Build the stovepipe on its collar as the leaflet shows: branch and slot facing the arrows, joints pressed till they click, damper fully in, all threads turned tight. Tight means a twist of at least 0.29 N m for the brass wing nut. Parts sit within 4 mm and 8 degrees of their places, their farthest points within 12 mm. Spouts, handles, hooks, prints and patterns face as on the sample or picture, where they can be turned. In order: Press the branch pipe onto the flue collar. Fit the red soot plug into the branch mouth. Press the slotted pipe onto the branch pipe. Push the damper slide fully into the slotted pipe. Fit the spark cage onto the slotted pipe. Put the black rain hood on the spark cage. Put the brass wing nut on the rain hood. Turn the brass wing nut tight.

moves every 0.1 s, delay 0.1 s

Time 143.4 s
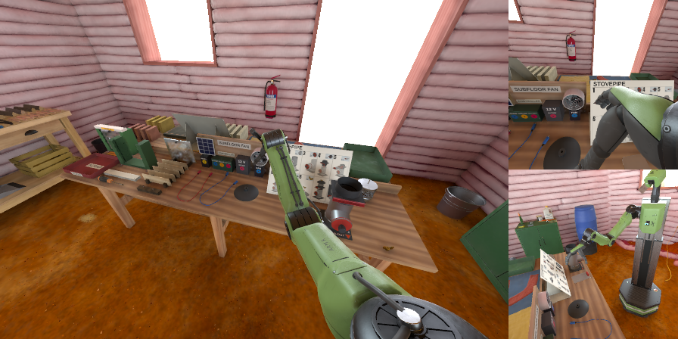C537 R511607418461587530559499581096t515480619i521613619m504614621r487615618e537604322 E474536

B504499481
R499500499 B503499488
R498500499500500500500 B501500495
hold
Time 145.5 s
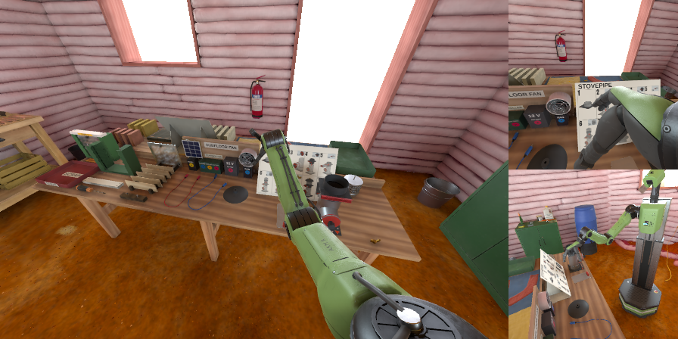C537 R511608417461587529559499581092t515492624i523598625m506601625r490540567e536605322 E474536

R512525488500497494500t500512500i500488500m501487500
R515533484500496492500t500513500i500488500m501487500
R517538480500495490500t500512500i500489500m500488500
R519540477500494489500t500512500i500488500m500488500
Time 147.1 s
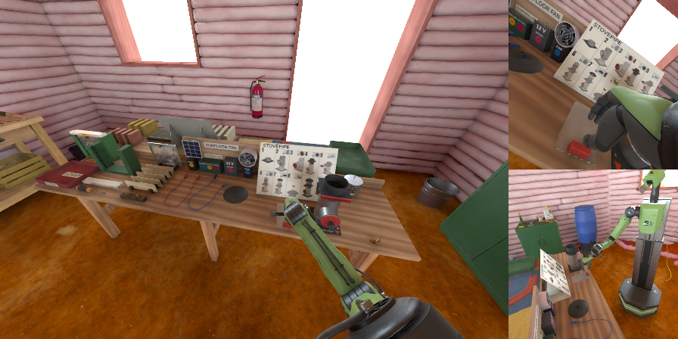C537 R541665379502598518519482596029t515525624i523569625m506569625r490540566e571631281 E474536

R501504496
R500501499500500500500
hold
hold
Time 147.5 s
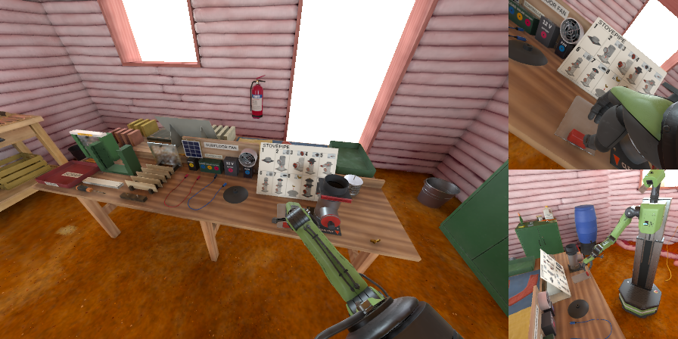C537 R542667378504598518517482597029t515525624i523569625m506569625r490540566e572631280 E474536

R500504501
R500510501500499500500
R500517500499498500500
R500521500499497500500
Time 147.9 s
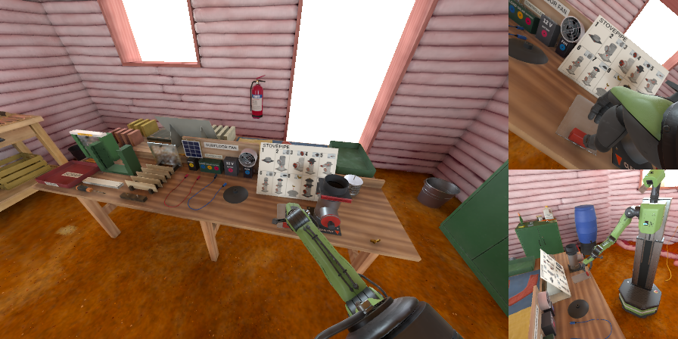C537 R542671378503598517516482597029t515525624i523569625m506570625r490540566e571631279 E474536

R500521500
R500517500500498501500
R500512500
R500508499500499500500
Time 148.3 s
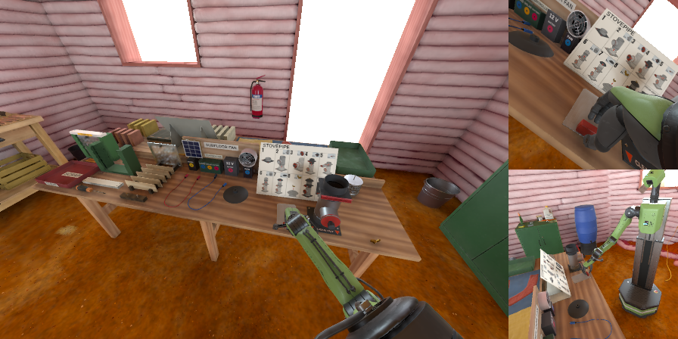C537 R542678378502599517513483598029t515525624i523569625m506570625r490540566e569633278 E474536

R500504500
R500501500
hold
hold
hold
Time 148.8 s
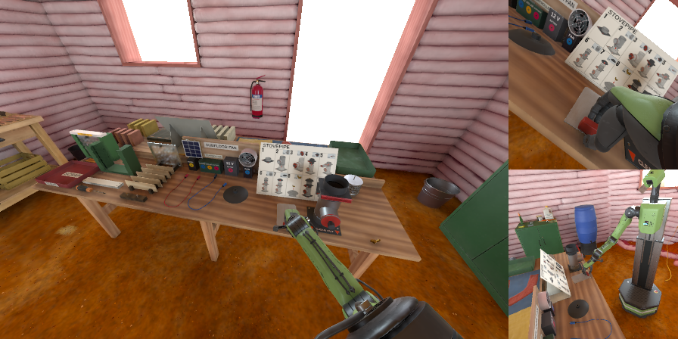C537 R542679378502599517512483598029t515525624i523569625m506570625r490540566e569633278 E474536

hold
Rt500504500i500496500m500496500
hold
Rt500504500i500496500m500496500
Rt500503500i500496500m500496500
Rt500503500i500496500m500496500
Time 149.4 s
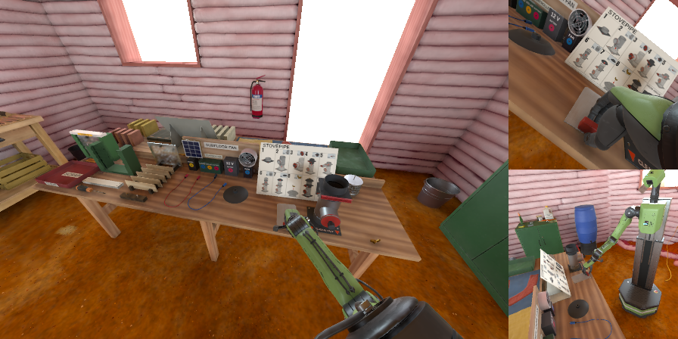C537 R542679378502599517512483598020t515529624i523564625m506565625r490540566e569633278 E474536

Rt500503500i500496500m500496500
Rt500503500i500496500m500496500
Rt500503500i500496500m500496500
Rt500499500i500501500m500495500
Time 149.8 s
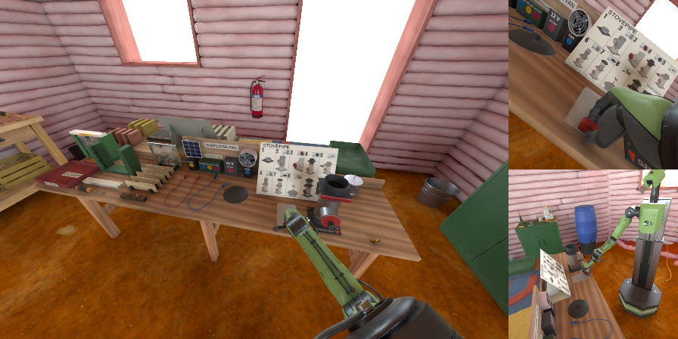C537 R542679378502599517512483598013t515531624i524560625m506560625r490540566e569633278 E474536

Rt500504499i500498499m500499499
Rt501514496i499494498m499496497r500500497
Rt502522492i498490496m499492495
Rt502522492i498490496m499491496r500500497
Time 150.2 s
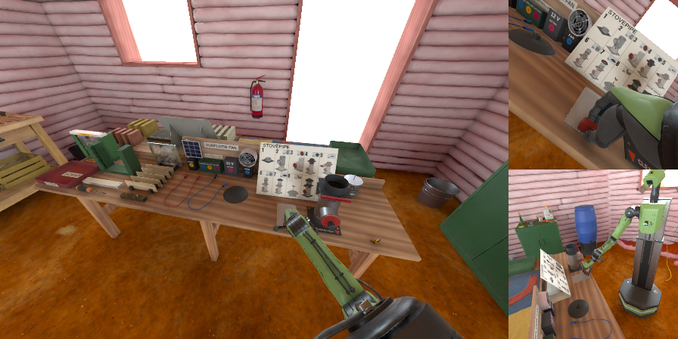C537 R542679378502599517512483598011t515533624i524559625m506560625r490540564e569633278 E474536

Ri498489496m500490496r500500497
Rt502520493
Rr500500497
Rr500501497
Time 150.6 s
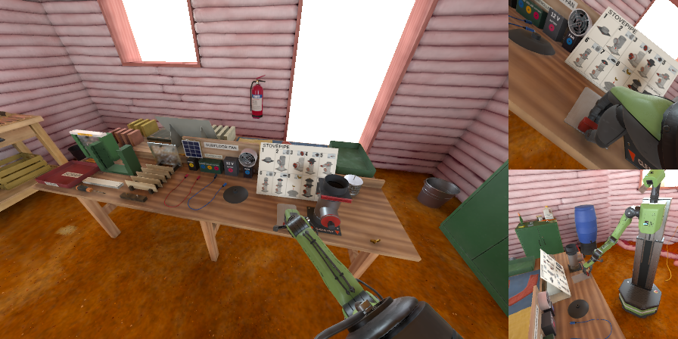C537 R542679378502599517512483598010t515534624i523559625m507559625r490540561e569633278 E474536

hold
R500499500r500501497
R500494500
R500487500501501500500
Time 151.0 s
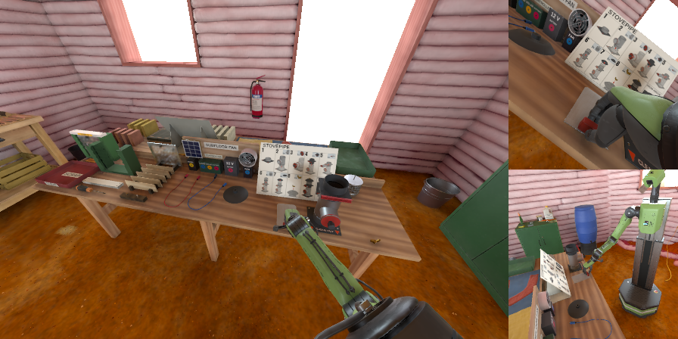C537 R542679378502599517513483598010t515534624i523559625m507559625r490542557e569633278 E474536

R500478500501503500500r500501499
R500472500500504500500
R500474500500503499500
R500482500500502499500
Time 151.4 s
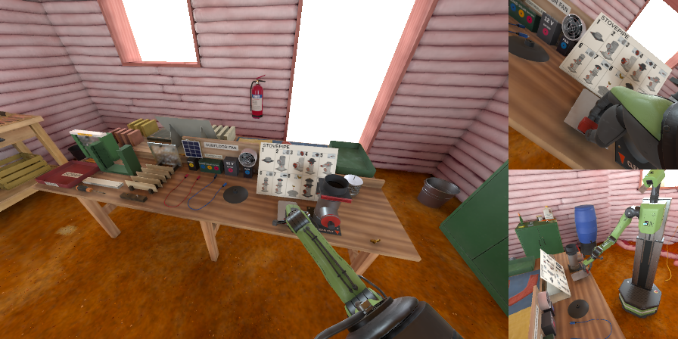C537 R542669378504598517517483597010t515534624i523559625m507560625r490543556e571631280 E474536

R500491500
hold
hold
hold
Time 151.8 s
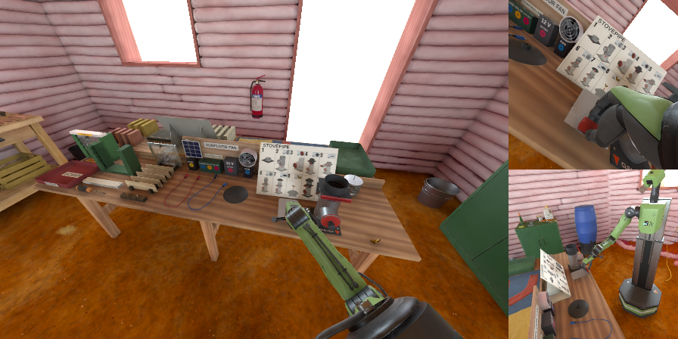C537 R542667378504598517518483597010t515534624i523559625m507560625r490543556e571631280 E474536

hold
R500499500501500500500
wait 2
R496496497500499499500
R490492493500496499500
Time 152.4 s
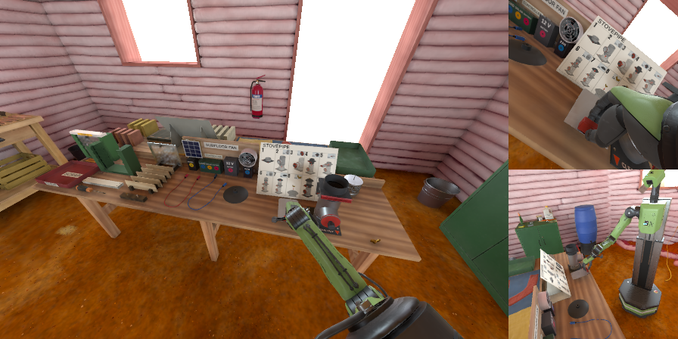C537 R542667378504598517518482597010t515534624i523559625m507560625r490543556e571631280 E474536

R480488487500493498500
R472484481500491498500
R466479477500489498500
R464477474501487498500
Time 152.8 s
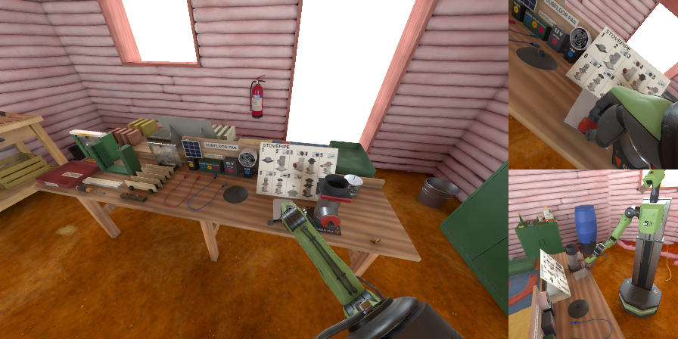C537 R535662373504598517508483598010t515534624i523559625m507560625r490543556e569633278 E474536

R463476472501487499500
R463476471501488500500
R463476471501488501500i499489496m499489495r500501500
R464476471501488501500
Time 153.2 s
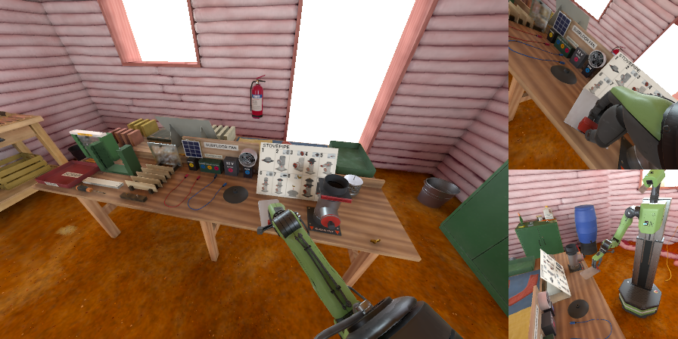C537 R518651360502598519488481597010t515534624i523559625m507560625r490543556e559638272 E474536

R468478473501490502500
R473480476502491503500
R481485482501494502500
R487490488501496502500
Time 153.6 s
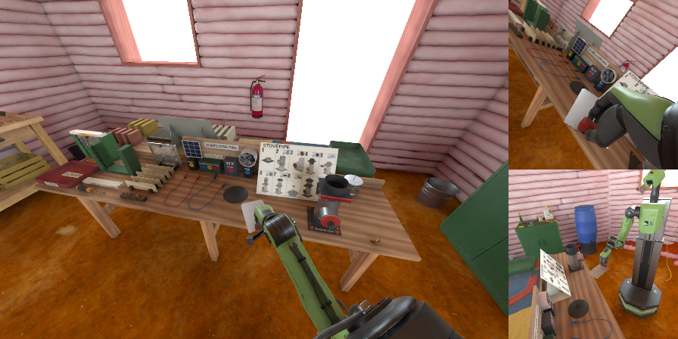C537 R505642350497598522475478594010t515534624i524559625m507560625r490544556e550641267 E474536

R493495495
hold
R499499500500500500500
hold
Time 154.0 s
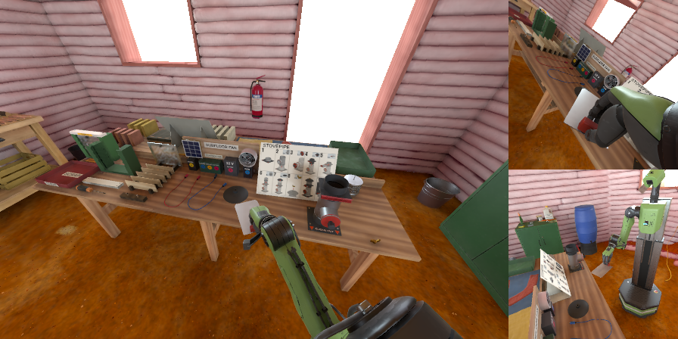C537 R503641348495597522473478594010t515534624i524559625m507560625r490544556e548642266 E474536

Rt503519493m498488494 B500500499
B498500493
B495500481
R502499499 B491500466
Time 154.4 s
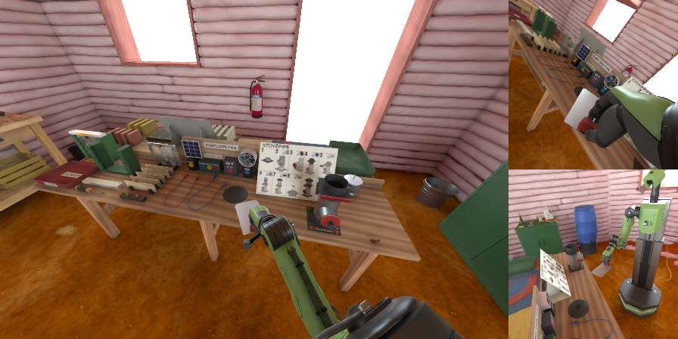C537 R503641347495598521472478594010t515534624i524559625m505559625r490544556e548642265 E474536

B487501453
B484501442
B481501434
R501499499 B480501428
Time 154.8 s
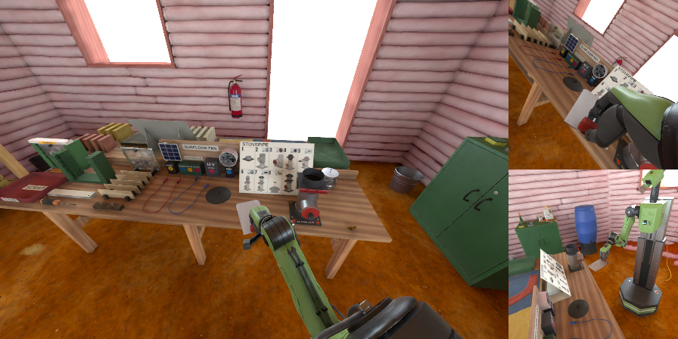C537 R503641347495598522473478594010t516534624i524559625m505559625r490544556e549642264 E474536

B479501424
B479502423
B479501426
B481501431
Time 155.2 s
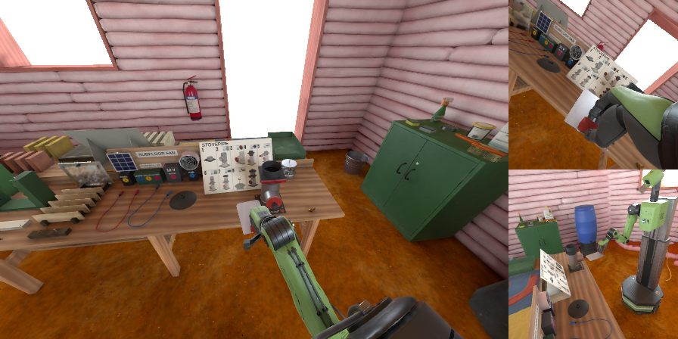C537 R503641347495598522473478594010t516534624i524559625m505559625r490544556e550642264 E474536

B483501438
B485501446
B488501458
R499499500 B492500471
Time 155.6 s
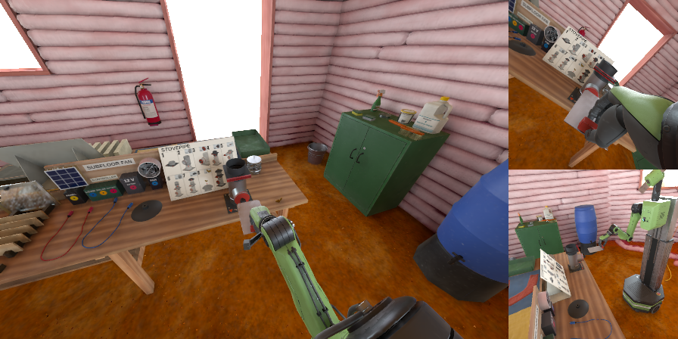C537 R503641347495597522473478594010t516534624i524559625m505559625r490544556e548642266 E474536

B496500485
R498500501
hold
hold
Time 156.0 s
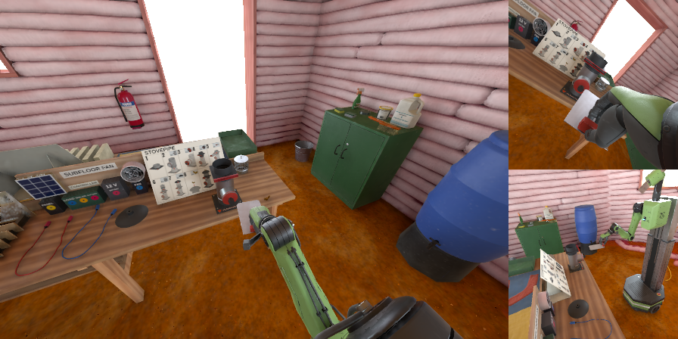C537 R503641347495598522473478594010t516534624i524559625m505559625r490544556e548642266 E474536

hold
R500499500
R496497503
R492493508500499501500
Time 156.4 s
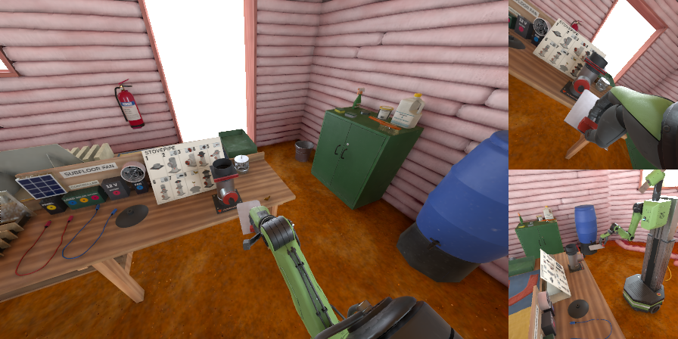C537 R503641348495598522472478594010t516534624i524559625m505559625r490544556e547642267 E474536

R485488514500498501500
R479484520500497501500
R474479525501496501500t501519493i497488496m500490495
R472477527501496501500
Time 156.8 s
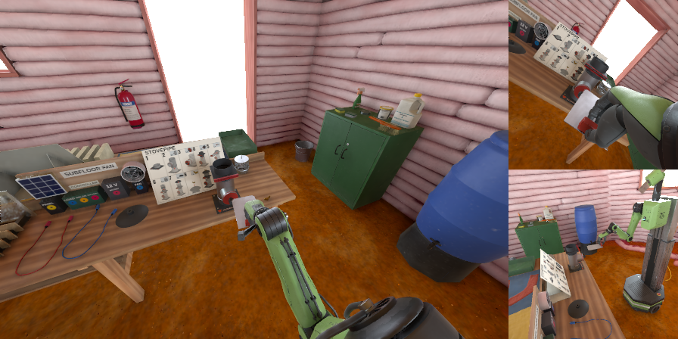C537 R495635354493598521470478593010t516534624i524559625m505559625r490544556e536640276 E474536

R473478526500496501500
R477482523500496500500
R483488519
R489493516501498500500
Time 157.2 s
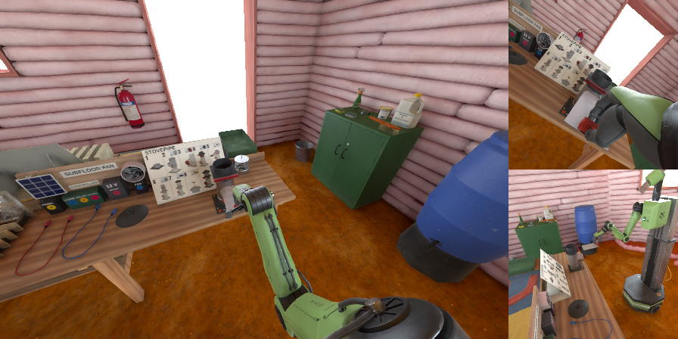C537 R485627365492598520465478591010t515534624i523559625m505559625r490544556e525634288 E474536

R493496511
R497498507
R499499503
hold
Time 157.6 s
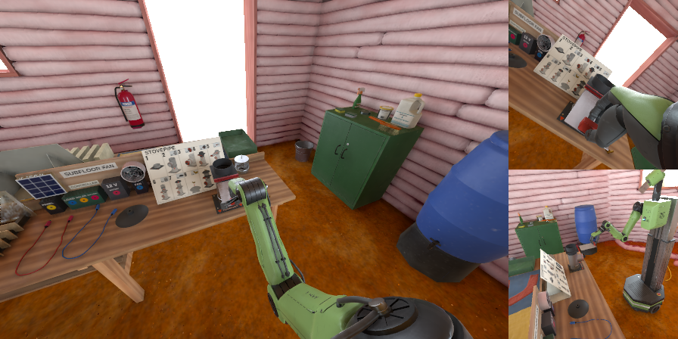C537 R482626369492597521464478590010t515534624i523559625m505559625r490544556e523633290 E474536

hold
R499498502
R497497505
R496497508501500501500
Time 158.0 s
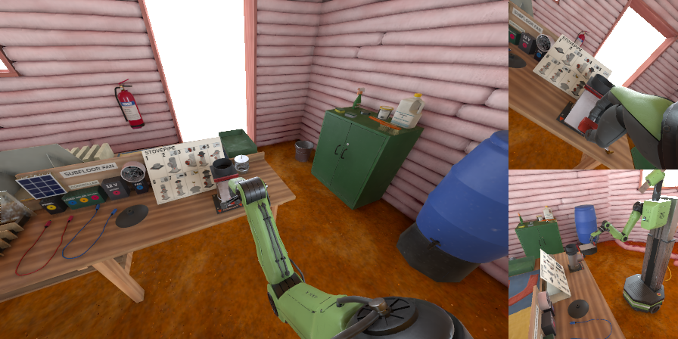C537 R482626370492597521464477590010t515534624i523559625m505559625r490544556e522632291 E474536

R496498509
R496499509
R496499510
R496499510
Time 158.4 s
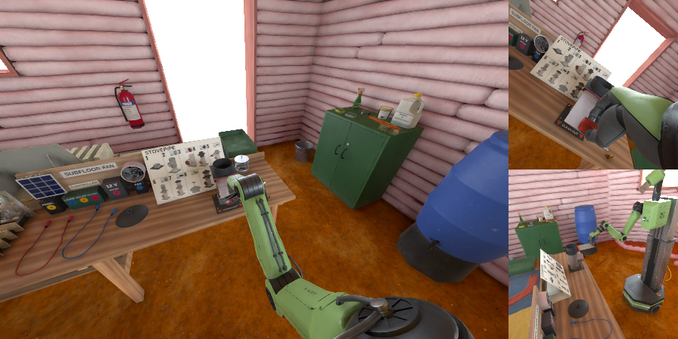C537 R480625374491597521464477590010t515534624i523559625m505559625r490544556e521630293 E474536

R497499510
R497499510501500500500t500519493i499488495
R498499508
R499499505
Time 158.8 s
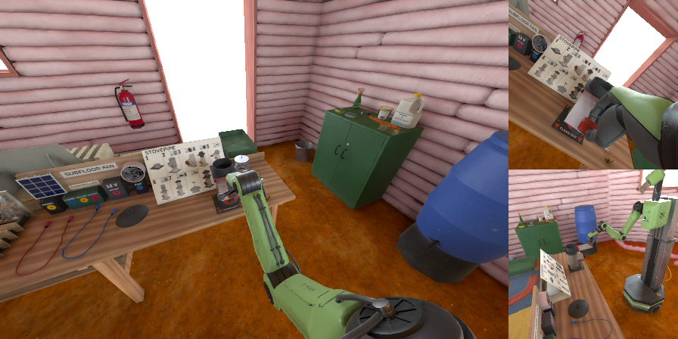C537 R479625378491597522464477590010t515533624i523559625m505559625r490544556e520629296 E474536

hold
hold
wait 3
R499500499
hold
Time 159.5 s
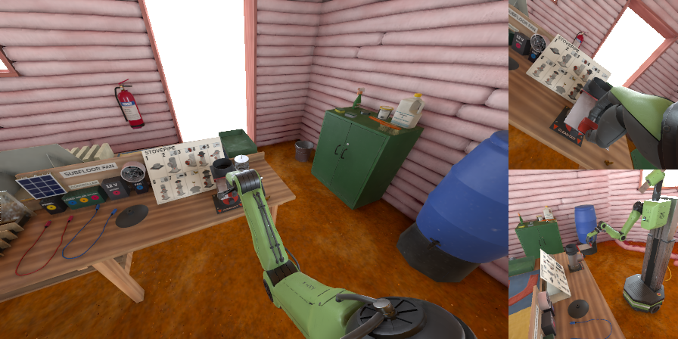C537 R479625379491597522464476590010t515533624i523559625m505559625r490544556e520629296 E474536

R498499499
hold
hold
R499499503
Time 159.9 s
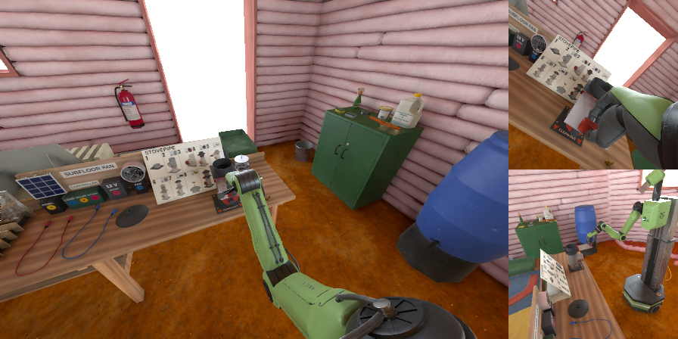C537 R478625379491597522464476590010t515533624i523559625m505559625r490544556e520629296 E474536

R498499507
R496499511
R495500514500500500500
R495499516
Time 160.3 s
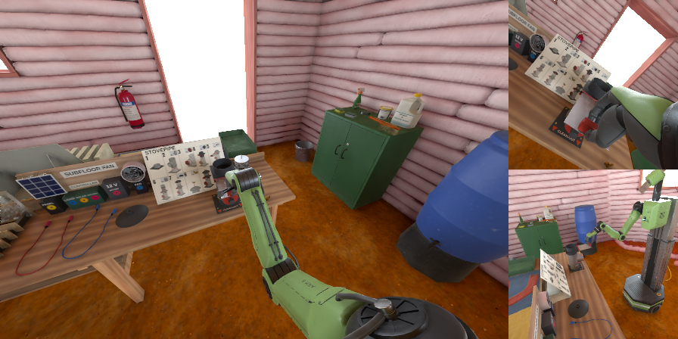C537 R477625382491597522464477590010t514533624i523559625m505559625r490544556e519626299 E474536

R495499516
R494499518
R493499519
R492499520
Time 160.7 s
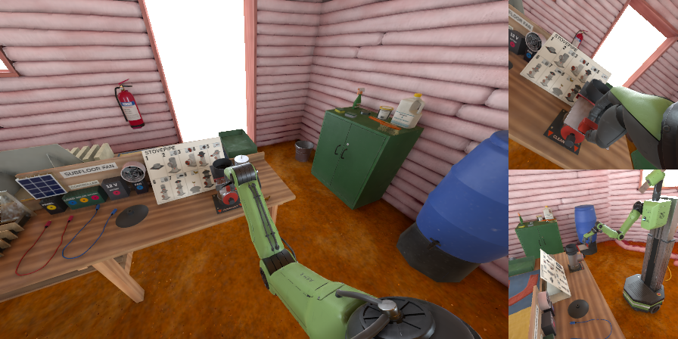C537 R475625390492597521464477591010t514533624i523558625m505559625r490544556e517622304 E474536

R491500520
R492499519
R493499518
R494499514
